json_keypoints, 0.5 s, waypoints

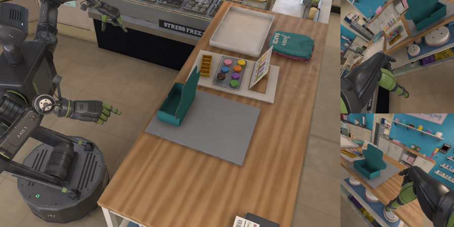R 423 -225 231, 33 34 -88, 94 0 35, 72, tips 15 -12 123, 15 106 124, 6 43 74, -10 40 66, -21 39 60. L 336 382 187, 7 -1 -100, -99 8 -7, 72, tips 15 12 123, 15 -106 124, 6 -43 74, -10 -40 66, -21 -39 60. Base. Camera 716 -979 1114, -5 66 -75, 100 8 1
{"right": {"points": [383.4, -265.5, 336.4, 380.5, -224.7, 214.7, 466.3, -224.8, 247.1], "thumb": [15.1, -12.3, 123.0], "index": [15.4, 105.5, 123.8], "middle": [6.0, 43.4, 74.3], "ring": [-9.8, 39.9, 66.3], "little": [-21.5, 39.0, 59.8]}, "left": {"points": [326.7, 382.5, 306.9, 289.9, 385.4, 183.9, 381.1, 377.9, 190.6], "thumb": [15.1, 12.3, 123.0], "index": [15.4, -105.5, 123.8], "middle": [6.2, -43.4, 74.3], "ring": [-9.8, -40.1, 66.2], "little": [-21.5, -39.0, 59.8]}, "base": [0.0, 0.0, 0.000]}

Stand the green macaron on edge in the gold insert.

{"right": {"points": [384.4, -265.3, 335.8, 381.6, -224.4, 214.1, 467.1, -224.6, 246.4], "thumb": [14.9, -12.0, 123.1], "index": [15.6, 105.6, 124.2], "middle": [6.0, 43.4, 74.2], "ring": [-9.8, 40.0, 66.1], "little": [-21.3, 39.0, 59.8]}, "left": {"points": [456.6, 364.4, 281.6, 441.4, 391.0, 156.9, 526.0, 360.5, 173.6], "thumb": [15.0, 12.0, 123.1], "index": [15.6, -105.6, 124.2], "middle": [6.3, -43.3, 74.2], "ring": [-9.8, -40.2, 66.0], "little": [-21.3, -39.0, 59.8]}}
